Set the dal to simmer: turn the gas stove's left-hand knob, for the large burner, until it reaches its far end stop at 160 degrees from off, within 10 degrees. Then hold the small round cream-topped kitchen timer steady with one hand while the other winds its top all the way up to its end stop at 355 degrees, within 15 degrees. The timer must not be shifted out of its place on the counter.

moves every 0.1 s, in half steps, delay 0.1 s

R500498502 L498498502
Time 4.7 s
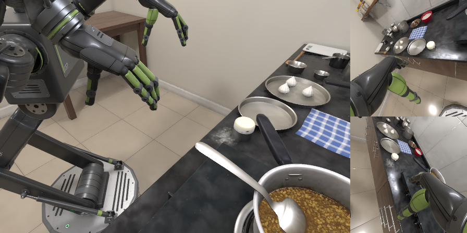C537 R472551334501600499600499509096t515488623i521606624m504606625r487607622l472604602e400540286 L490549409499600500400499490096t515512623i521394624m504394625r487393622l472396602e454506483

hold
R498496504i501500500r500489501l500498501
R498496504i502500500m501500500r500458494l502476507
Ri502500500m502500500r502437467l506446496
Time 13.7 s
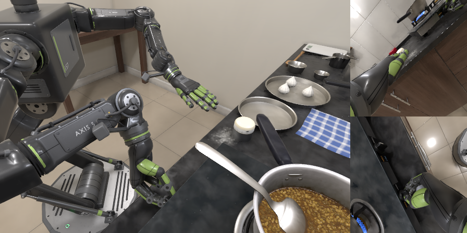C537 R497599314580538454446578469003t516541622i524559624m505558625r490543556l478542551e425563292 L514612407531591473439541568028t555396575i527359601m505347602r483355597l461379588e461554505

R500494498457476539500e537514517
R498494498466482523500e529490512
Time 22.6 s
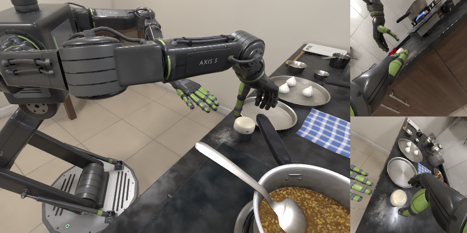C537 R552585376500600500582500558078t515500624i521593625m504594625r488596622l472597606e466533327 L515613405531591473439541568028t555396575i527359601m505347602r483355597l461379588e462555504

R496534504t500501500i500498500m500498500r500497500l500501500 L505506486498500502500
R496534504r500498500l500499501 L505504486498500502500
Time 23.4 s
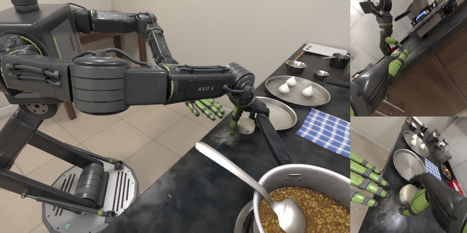C537 R552603376500600500582500557074t515502624i521591625m504591625r488592622l472592608e468541327 L518615398527591469437541566028t555396575i527359601m505347602r483355597l461379588e464557497

Rt500513500i500488500m500488500r500488500l500488501 L505502486498500502500
R498500504t500512500i500488500m500488500r500488500l500488500 L505502488498500502500
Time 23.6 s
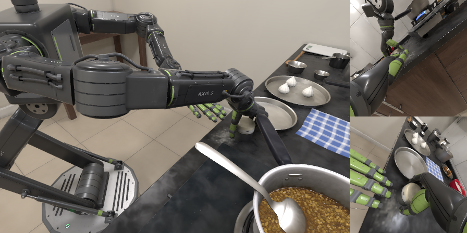C537 R552605376500600500582500557057t515510624i521582625m504583626r488582622l473581609e468542327 L519616396526591469437541566028t555396575i527359601m505347602r483355597l461379588e465558495

Rt499500500i501500500m500497500r500494500l500497499 L505500492498500502500
Rt500511499i500496499m500499499 L502500494
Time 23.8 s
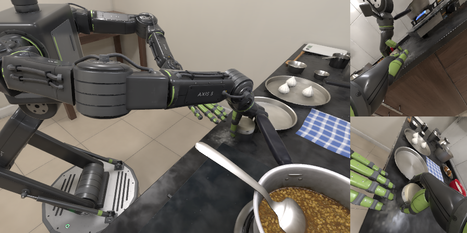C537 R552605376500600500582500557057t515509624i521581626m504582626r488578622l473578609e468542327 L520616395526591468436541565028t555396575i527359601m505347602r483355597l461379588e465558494

Rt501524497i500490499m500496499
Rt503533494i499484498m500493498
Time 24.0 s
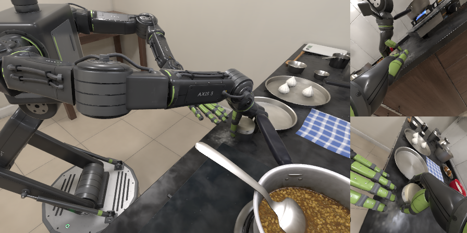C537 R552605376500600500582500557055t515512624i521582625m504583625r488578622l472580609e468542327 L520617394526591468436541565028t555396575i527359601m505347602r483355597l461379588e465558493

Rm500491498 L498496502
R498498500t503532493i499480497m500487498r500497500l500497500
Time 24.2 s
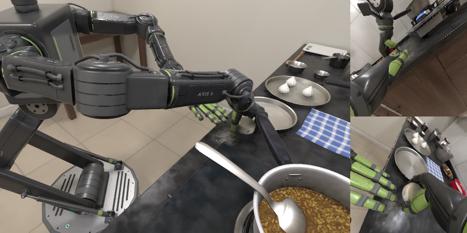C537 R552605376500600500582500557054t515514624i521582625m504583625r488578622l472580609e468542327 L520617394526591468436541565028t555396575i527359601m505347602r483355597l461379588e465558493

R498502500t502531493r500495499
R498506502
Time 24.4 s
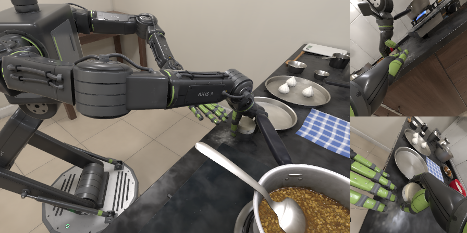C537 R552605376500600500582500557054t516513624i521582625m503583625r488577622l472577609e468542327 L520616394526591468436541565028t555396575i527359601m505347602r483355597l461379588e465558493

R498510502r500496499
R498512500
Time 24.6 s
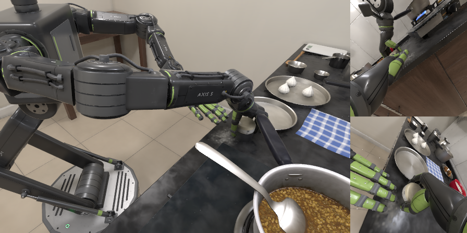C537 R552605376500600500582500557054t516513624i521581625m503582625r487576621l472577609e468542328 L520616394526591468436541565028t555396575i527359601m505347602r483355597l461379588e465558493

hold
hold
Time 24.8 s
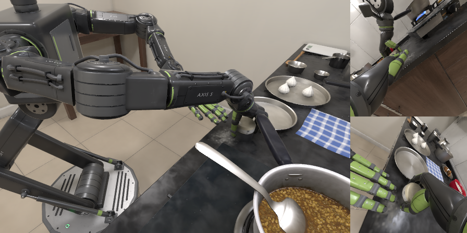C537 R552605376500600500582500557054t516513624i521581625m503582625r487576621l472577609e468542328 L520616394526591468436541565028t555396575i527359601m505347602r483355597l461379588e465558493

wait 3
L498496504
hold
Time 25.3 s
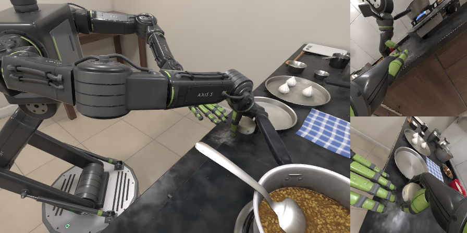C537 R552605376500600500582500557054t516513624i521581625m503582625r487576621l472577609e468542328 L520616394526591468436541565028t555396575i527359601m505347602r483355597l461379588e465558493

L500498502
hold
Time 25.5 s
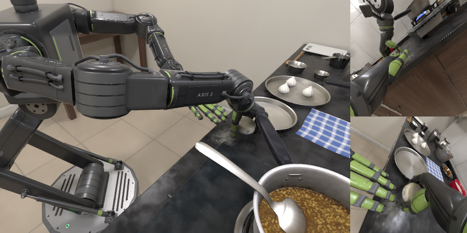C537 R552605377500600500582500557054t516513624i521581625m503582625r487576621l472577609e468542328 L520616395526591468436541565028t555396575i527359601m505347602r483355597l461379588e465558493

L502500500
Rt500533492 L519500490
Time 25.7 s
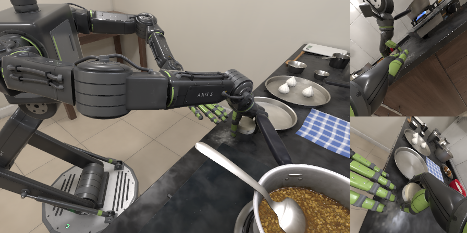C537 R552605376500600500582500557054t516513624i521581625m503582625r487576621l472577609e468542328 L520616394526591468436541565028t555396575i527359601m505347602r483355597l461379588e465558493

L538500479
R496512500 L533500495
